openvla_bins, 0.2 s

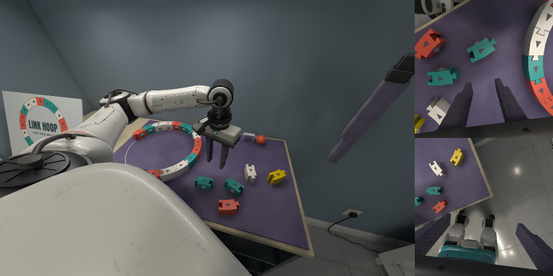R 245 56 171, 0 76 65, 70 46 -55, 128. L 32 88 515, -1 77 63, -82 -37 43, 44. Base. Head 46 40. Camera 489, 0 -76 -64

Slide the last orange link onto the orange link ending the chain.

128 128 128 128 128 128 255 142 154 97 130 183 173 87 128 128 128 128 128
